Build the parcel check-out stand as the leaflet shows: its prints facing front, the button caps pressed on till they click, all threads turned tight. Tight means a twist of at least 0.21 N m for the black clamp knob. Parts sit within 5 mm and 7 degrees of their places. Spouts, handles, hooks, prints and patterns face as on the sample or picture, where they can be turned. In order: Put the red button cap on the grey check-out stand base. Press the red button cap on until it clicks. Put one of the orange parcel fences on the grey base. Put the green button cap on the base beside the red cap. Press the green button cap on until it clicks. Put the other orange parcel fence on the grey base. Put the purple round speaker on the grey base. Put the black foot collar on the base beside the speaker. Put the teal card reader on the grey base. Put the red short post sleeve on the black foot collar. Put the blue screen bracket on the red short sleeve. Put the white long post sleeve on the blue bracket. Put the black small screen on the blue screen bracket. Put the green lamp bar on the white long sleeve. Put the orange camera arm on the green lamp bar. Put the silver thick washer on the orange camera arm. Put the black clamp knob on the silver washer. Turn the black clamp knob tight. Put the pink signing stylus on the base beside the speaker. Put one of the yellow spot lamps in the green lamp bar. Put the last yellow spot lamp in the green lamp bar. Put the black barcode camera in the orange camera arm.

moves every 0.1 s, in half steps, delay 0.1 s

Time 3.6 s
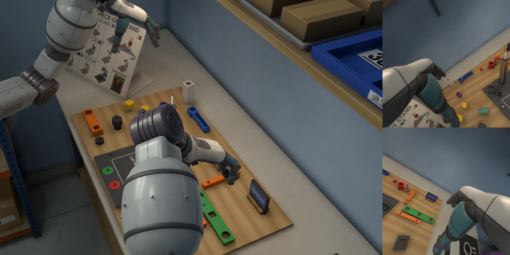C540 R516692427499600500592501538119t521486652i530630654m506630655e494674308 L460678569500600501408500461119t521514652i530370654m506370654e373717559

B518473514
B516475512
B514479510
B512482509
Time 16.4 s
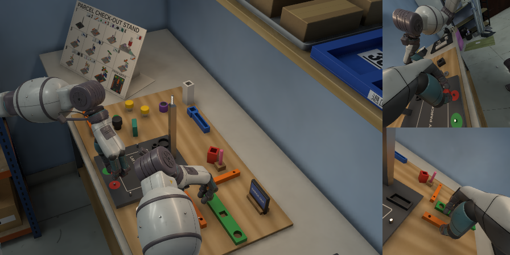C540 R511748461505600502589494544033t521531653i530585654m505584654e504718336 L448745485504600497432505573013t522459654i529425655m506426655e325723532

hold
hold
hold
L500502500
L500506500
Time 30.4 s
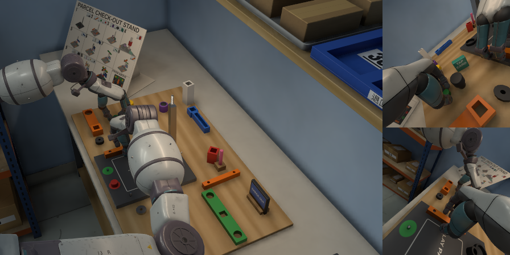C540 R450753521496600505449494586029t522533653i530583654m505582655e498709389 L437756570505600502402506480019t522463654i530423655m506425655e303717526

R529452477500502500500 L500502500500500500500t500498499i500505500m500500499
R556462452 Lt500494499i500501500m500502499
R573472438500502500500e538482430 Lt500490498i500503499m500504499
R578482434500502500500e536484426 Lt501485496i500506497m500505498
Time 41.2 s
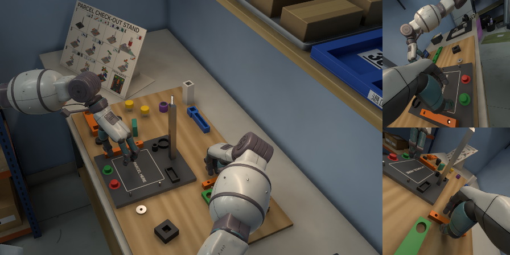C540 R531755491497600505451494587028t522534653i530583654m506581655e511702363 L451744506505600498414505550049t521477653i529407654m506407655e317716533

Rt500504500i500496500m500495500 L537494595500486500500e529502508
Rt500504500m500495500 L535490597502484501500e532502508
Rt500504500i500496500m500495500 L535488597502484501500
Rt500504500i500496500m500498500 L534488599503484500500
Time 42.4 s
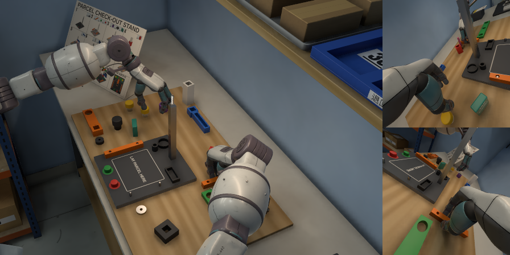C540 R531756491497600505451494587012t522542653i529575654m505574654e510703363 L474742569504600498402504519051t521477653i530406654m506406655e344716540

L535514584503482500500
L527512565503484500500
L516510544504488501500
L508506522
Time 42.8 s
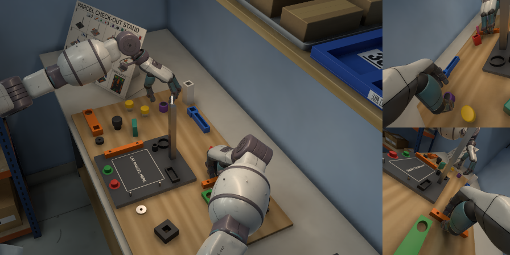C540 R531756491497600505451494587012t522542653i529575654m506574654e510703363 L481744585504600499400504507051t521477653i530406654m506406655e355715541

L502502507
hold
hold
R496480499
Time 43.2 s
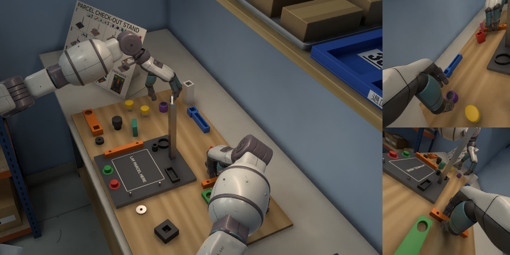C540 R531756491497600505451494587012t522542653i529575654m506574654e510703363 L481745587503600500400503506051t521477653i530406654m506406655e357715541

R490458497
R463444491500498500500e514480476
R433446485e513486464
R412456479502498501500e508496458
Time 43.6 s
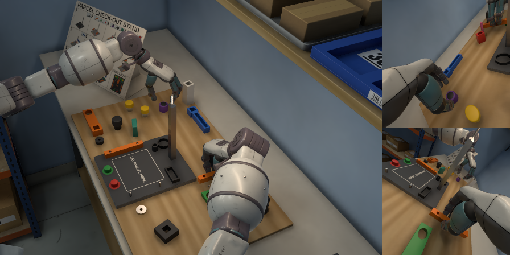C540 R526748489497600505451494587012t522542653i529575654m506574655e512701360 L481745587503600501400503506051t521477653i530406654m506406655e357715541

R405464478502498501500e504500460
R401476477e503502464
R401480477499498502500e502504468
R399482476e500504472
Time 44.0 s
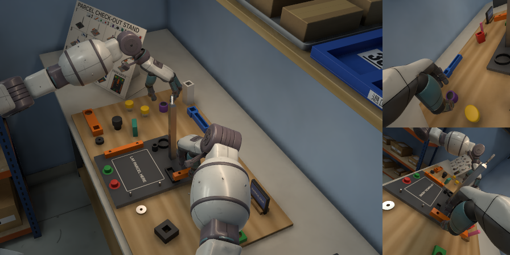C540 R505741485498600505450494586012t522542653i529575654m506574655e513700351 L481745587503600501400503506051t521477653i530406654m506406655e357715541

R399484473500498503500e500506474
R400490472e497508478
R403502471e495514481
R409516473e492520484
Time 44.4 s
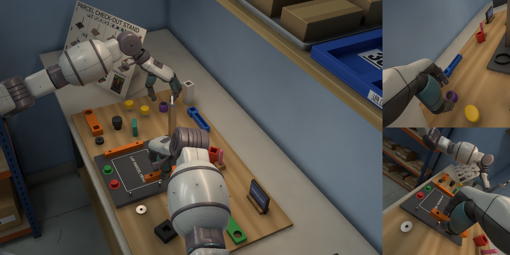C540 R483738479497600505449494586012t522542653i529575654m506574655e513701345 L481745587503600500400503506051t521477653i530406654m506406655e357716541

R421536478499498502500e488528486
R452542487e487528490
R481538495e489520494
R497528498
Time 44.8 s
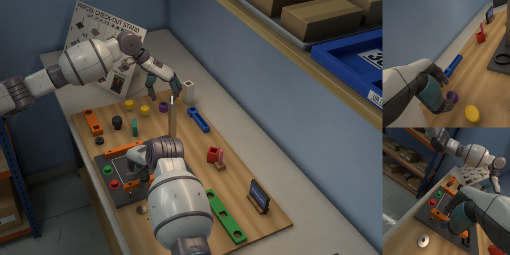C540 R469745475497600505449494586012t522542653i529575654m506574655e511706343 L481744587504600501400504506051t521477653i530406654m506406655e357715541

hold
hold
hold
Rt501523492m500489495
R500502500
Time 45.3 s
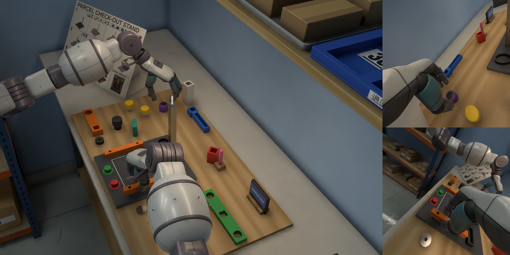C540 R469747475496600505449494586012t522542653i529575654m506574655e510708342 L481745587503600501400503506051t521477653i530406654m506406655e357715541

R500506500503498500500
R500510500
R500512500501500498500
R500512500
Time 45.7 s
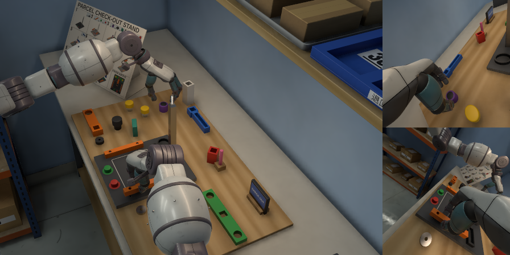C540 R469749475497600506448493585012t522542653i529575654m505574654e510709341 L481745587503600501400503506051t521477653i530406654m506406655e357715541

R500512500
R500510500
R500510500
R500510500
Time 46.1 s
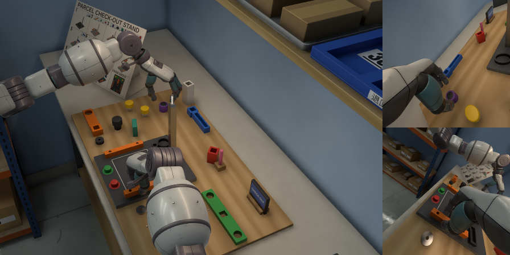C540 R469751475497600506448493585012t522542653i529575654m505574654e509710341 L481745587503600501400503506051t521477653i530406654m506406655e357715541

R498508499
hold
hold
R500502500t500520493i500487496m501491496 L500518500
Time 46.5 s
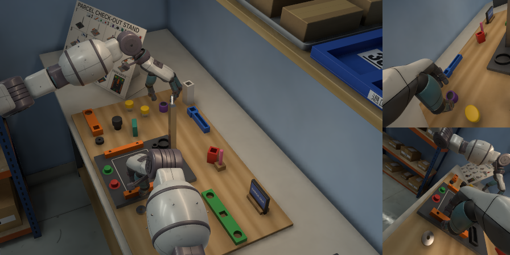C540 R469752475497600506448493585012t522542653i529575654m505574654e509710341 L481745587503600501400503506051t521477653i530406654m506406655e357715541

Rt500509497i500494498m500496498 L500536500t500497500i500501500m500502500
Rt500499500i500501500m499500500 L500542500t500494500i500505500m500505500
Rm500501500 L500534500501500498500m500505500
Ri500501500 L500520500t500496500i500505500m500505500
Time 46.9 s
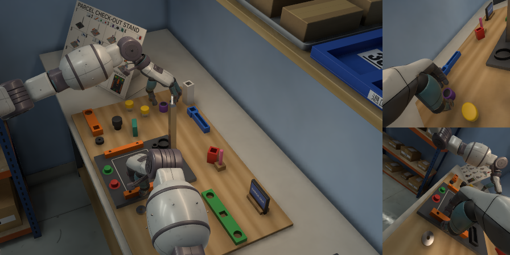C540 R469752475497600506448493585014t522541653i529576654m505574654e509710341 L481750587503600500400503505047t521475653i530408654m506408655e357717540

Rt500499500i500501500m501501500 Lt500496500i500504500m500505500
Ri500502500m500502500 L500500500i500504500m500505500
Rt500494500i500506500m500507500 Lt500497500i500504500m500505500
Rt500493500i500507500m500508500 Lt500496500i500504500m500505500
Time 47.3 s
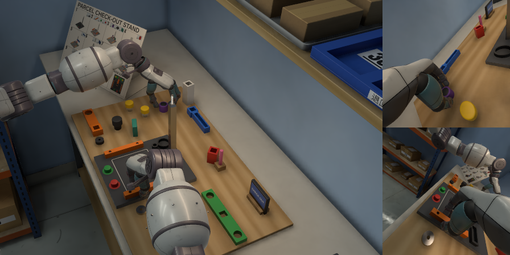C540 R469753475497600506448493585018t522539653i529578654m505576655e509710341 L481753587504600501400504506034t521469653i530414654m506415655e356718539

R500496500t500498500i500501500m500502500 Lt500496500i500504500m500505500
R500476500t500498500i500502500m500502500 Lt500496500i500504500m500506500
R500458500499504502500t500496500i500505500m500504500 Lt500501500i500501500m500500499
R503460500496516505500t500492500i500509500m500508500 Lt500494498i500503499m500502498
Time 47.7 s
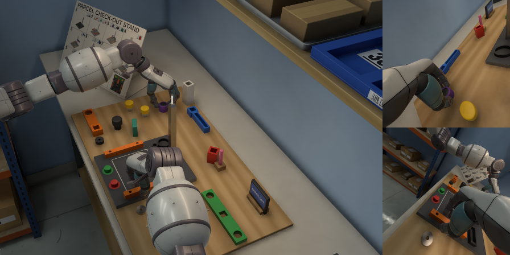C540 R469751475497600506448493585027t522535653i529582654m505581655e509710341 L481753587504600501400504506029t522468654i530418655m506419655e356718539

R504474498497528508500t500489500i500511500m500510500 Lt501487497i500506498m500504498
R508482493495534509500t500488500i500511500m500511500 Lt501482495i500509497m500506498
R510480487495534509500t500488500i500511500m500511500e503494477 Lt501484496
R514478483497534510500t500490500i500509500m500510500e502492471 Lt500489498i500506499m500504499
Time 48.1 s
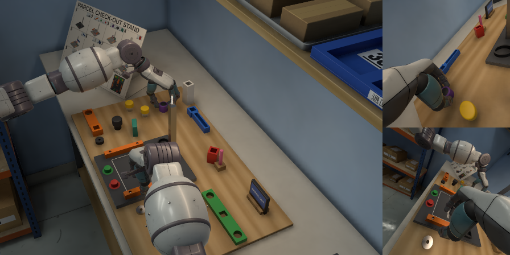C540 R470744474492600504467494594052t522522653i529596654m505594655e510708339 L481753587504600501400504506027t522466653i530419654m505419654e356719539

R520476478497536510500i500505500
R524478470497536510500i500501500
R526478467498534512500
R527484466498534512500
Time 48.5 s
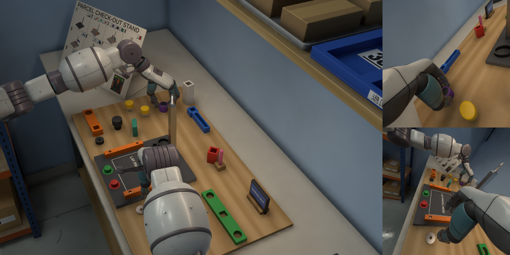C540 R474739468486599504494495600067t521515653i529602654m505602655e510707332 L481753587504600501400504506027t522466653i530419654m505419655e356718539

R527490463500534510500
R527496463500536510500
R530500460501536511500
R533508455501534511500
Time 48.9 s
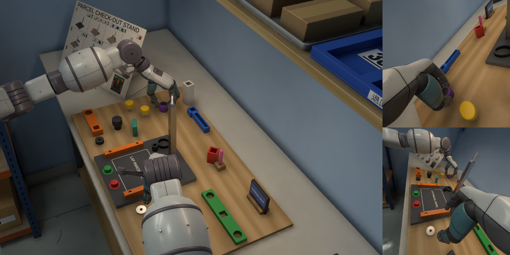C540 R480737461479597509521495598067t522514653i529602654m505602655e508708321 L481753587504600501400504506027t522466653i530419655m505419655e356719539

R538516449503534510500e479502430
R541520446503534510500
R538524443503534510500
R531526448504534511500
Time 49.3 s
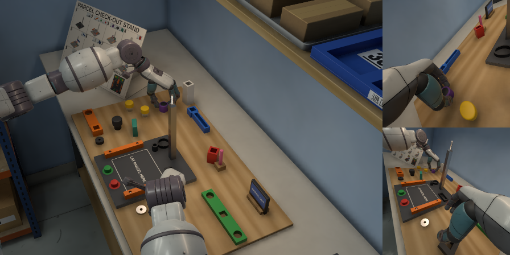C540 R488740450475595517545496589067t522514653i529602654m505602655e503709306 L481753587504600501400504506027t521466653i530419655m505419655e356718539

R525524453505536509500
R518524458504534508500
R515522461505530507500
R512520469503524505500
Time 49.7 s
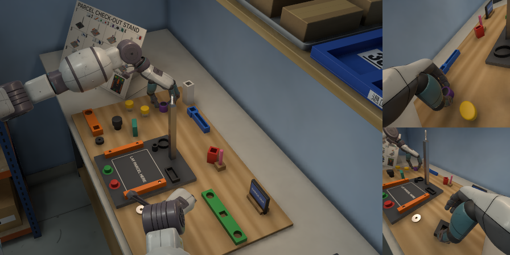C540 R493744441474593526565497576067t522514653i529602654m505602655e496712293 L481753587504600501400504506027t521466653i530419655m505419655e356719539

R509516476503518502500
R503508487502508501500
hold
R500500500500500500500
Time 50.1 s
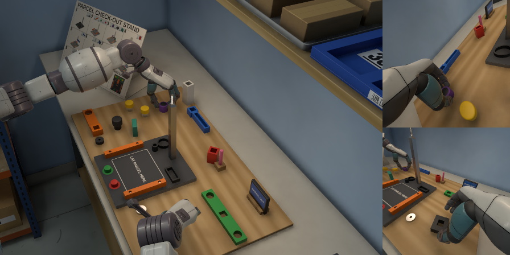C540 R495747436475591532574497567067t522514653i529602654m505602655e491714286 L481753587504600501400504506027t521466653i530419655m505419655e356719539

hold
L501496498
L502478494
L501460486
L502450456
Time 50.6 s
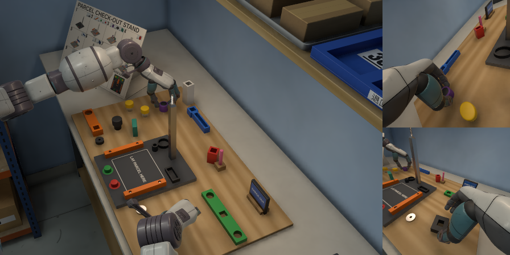C540 R495747436475591532574497567067t522514653i529602654m505602655e491714286 L481751587504600501400504505027t521466653i530419655m505419655e356718539

L504450424
L505454407t501489497i500507498m501505498
R500500500 L507460401t501487497i499508498m501506498
L508468399t501485496i499509497
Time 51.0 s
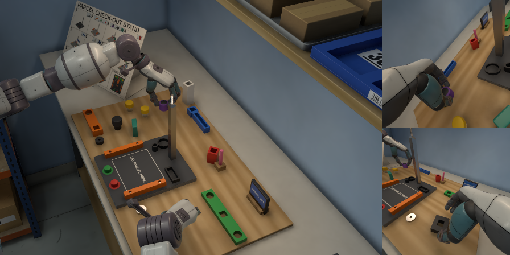C540 R495747436475591532574497567067t522514653i529602654m505602655e491714286 L482741573504600502400504505027t521466653i530419654m505419655e352717540

L510474398
L511486396498500499500
L508498397
L503516400500500500500
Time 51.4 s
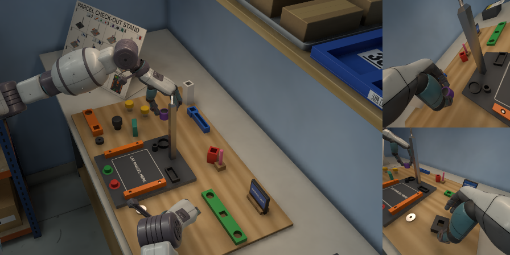C540 R495747436475591532574497567067t522514653i529602654m505602655e491714286 L484735551505600502400505505027t522466653i529419654m506419655e351719539

L499530415
L498540445
L499540476
L501524496t501487497i500508498
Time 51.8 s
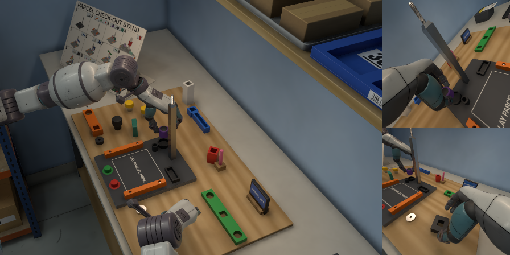C540 R495747436475591532574497567067t522514653i529602654m505602655e491714286 L485741533505600502400504505027t522466653i529419654m506419655e349724535

Lt501490498i500506499m500505499
hold
hold
L500502500
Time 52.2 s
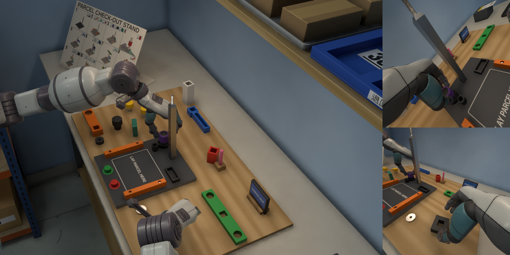C540 R495747436475591532574497567067t522514653i529602654m505602655e491714286 L485744533505600502400505505027t522466653i530419654m506419655e349725534

L498506499
L498508499
L500510500
L500510500
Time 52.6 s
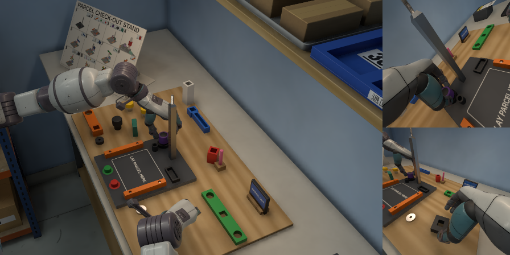C540 R495747436475591532574497567067t522514653i529602654m505602655e491714286 L485745532505600502400504505027t522466653i530419654m505419655e348726534

L500512500
L500510500
L500512500
L500512500
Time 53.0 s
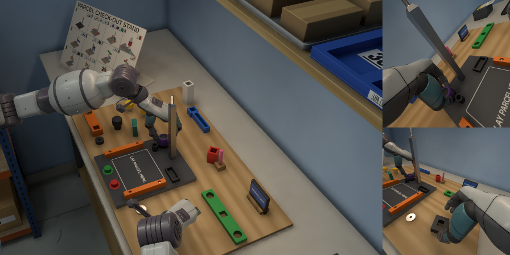C540 R495747436475591532574497567067t522514653i529602654m505602655e491714286 L485748532505600502400505505027t522466653i530419654m505419655e348726533

L500510500
hold
Lt500488497
hold
Lm501505498
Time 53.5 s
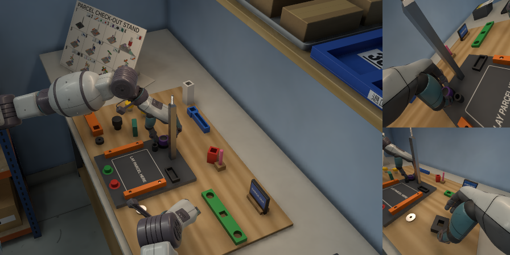C540 R495747436475591532574497567067t522514653i529602654m505602655e491714286 L485749532505600502400505505027t522466653i529419654m505419655e347727533

R498510503 Lt500494499i500503499m500502499
R495528506e498510506 Lt500501500i500501500m500501500
R493538509t500504500i500496500m500496500e495514506 Li500499500m500499500
R493538509t500506500i500495500m500495500 Lt500501500
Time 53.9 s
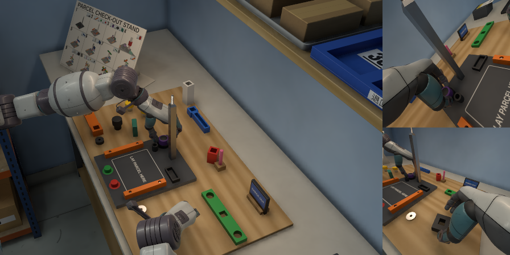C540 R494751437475591532574497567067t522514653i529602654m505602655e491715287 L485749532505600502400505505029t522467653i530418655m505419655e347727533

R495528506i500495500m500495500 Lt500501500i500499500m500499500
Rt500504500i500495500m500495500 Lt500501500i500498500m500499500
Rt500504500i500495500m500495500 Lt500505500i500495500m500494500
Ri500495500m500495500 Lt500508500i500491500m500489500
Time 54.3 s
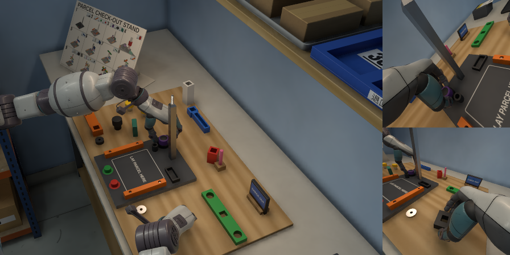C540 R493756438475591532574497567055t522520653i529595654m505596655e489718288 L485750532505600502400505505032t522469653i530416655m506417655e347727533

Rt500504500i500495500m500495500 Li500493500m500491499
Rt500499500i501495500m500495500 Lt500504500
Rt500503500i500498500m500498500 L500488500t500501500m500499500
Rt500514498i500493499m501497499 L500466500
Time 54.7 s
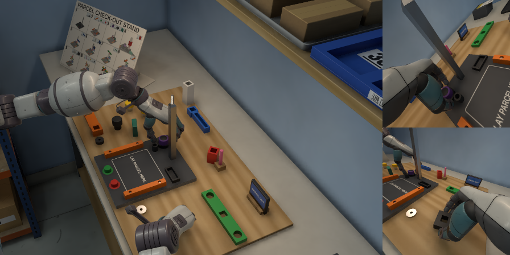C540 R493756438475591532574497567050t522521653i530591655m505591655e489718288 L485749532505600502400504505047t521476653i530409655m506408654e347727533

Rt501525495i500488497m501495498 L491444508t500494500i500504500m500503500
Rt502527494i500485496m500492497 L477434520496498499500i500505500m500506500
Rt502527494i500483496m500489497 L457444538490492500500i500505500
L438468555484488500500t500497500i500504500m500505500e441474510
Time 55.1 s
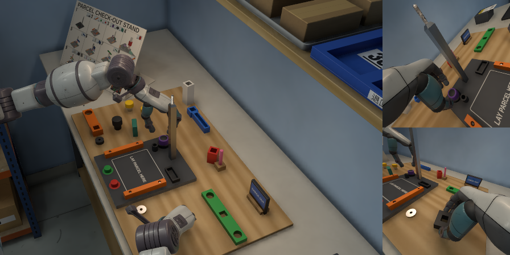C540 R493756438475591532574497567046t521524653i530590654m506591654e489718288 L481738535505600500400505504039t522471653i530412655m506411655e347723536

R499500502 L429492566480486499500t500494499i500504499m500502499
L427510570478484498500t499500500i500501500m500502500
L429522566480482497500t500497499i500503499m500502499
L437524563481484498500t501491498i500506499m500504499
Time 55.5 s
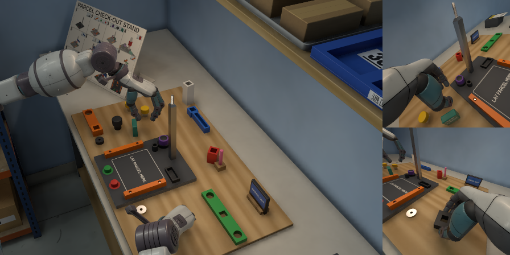C540 R493756438475591532574497567046t521524653i530590654m506591654e489718288 L466736548507599486401506492032t521468653i530416654m506415654e332718537

L451522553484488498500t500501500i500499500m500500501
L465516541488490498500i500497501m500499501
L480512525
L493504509499498502500
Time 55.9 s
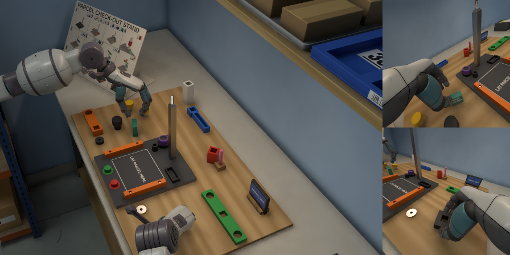C540 R493756438475591532574497567046t521524653i530590654m506591654e489718288 L457741558511597477402507482031t521467653i530416654m506416655e321717534

hold
hold
L500500500
R499488502500502500500
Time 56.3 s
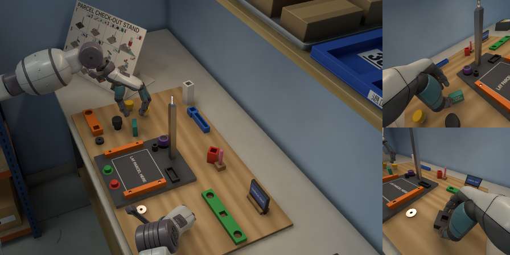C540 R493756438475591532574497567046t521524653i530590654m506591654e489718288 L456741559510597477402506482033t521469653i530415655m506415655e320717534

R499466504500506500500t503527494
R502440517500510500500
R501422537500516500500
R500414554500518500500e541504584
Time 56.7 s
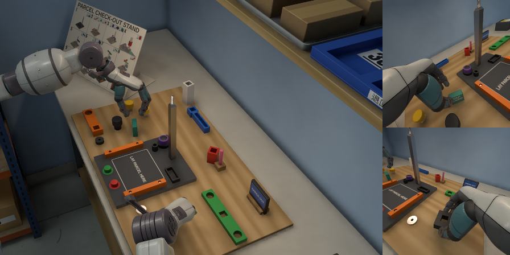C540 R493747441476591533578497562046t522524653i530590654m506590654e491718290 L456741559510597477402506482033t521469653i530415655m506415655e320717534

R502412565498516499500e547498599
R502412568498512499500e545494607
R502412568500510500500e542486608
R501414567500508500500e539478605
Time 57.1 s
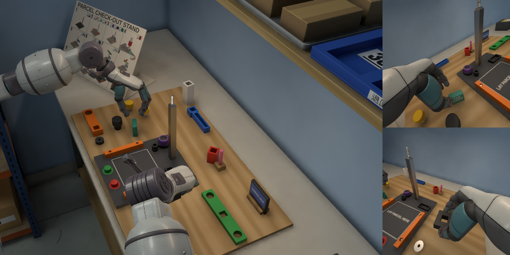C540 R494728454481592535584497553046t522524653i530590654m506590654e500718310 L456741559510597477402506482033t521469653i530415655m506415655e320717534

R503412567500506500500e538470604
R502410565500504500500e534464601
R501412562e530458598
R501408562501504498500e525452597
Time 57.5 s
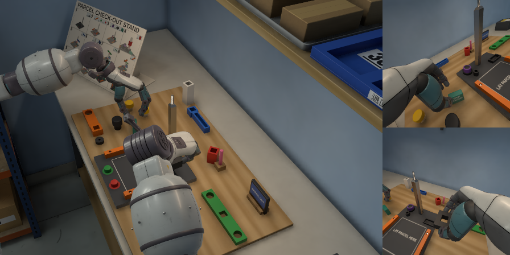C540 R494712467482592536587498550046t522524653i530590654m506590654e508712332 L456741559510597477402506482033t521469653i530415655m506415655e320717534

R499414566e520450597
R498422573500504500500
R500432584500504500500
R499442594501504498500
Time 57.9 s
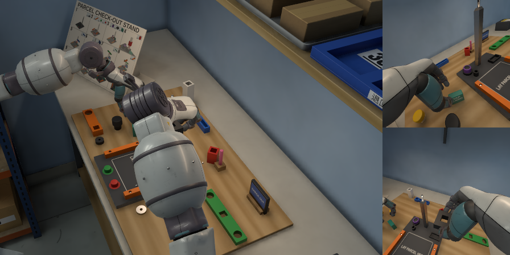C540 R495691484483592536588498547046t522524653i530590654m506590654e512701353 L456741559510597477402506482033t521469653i530415655m506415655e320717534

R498450598501504498500e496454602
R498458598501504498500e500432587
R500466597501504498500e500424574
R501482575501504498500e495450557
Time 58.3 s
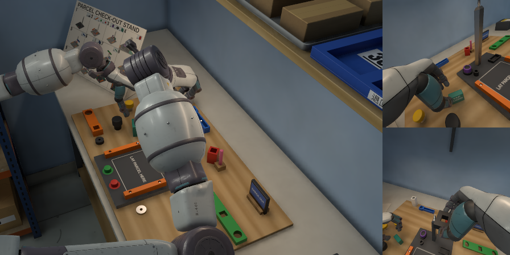C540 R494681505484592536589498545046t522524653i530590654m506590654e512690375 L456741559510597477402506482033t521469653i530415655m506415655e320717534

R501512544501504498500e492490532
R502524520
hold
R501504498
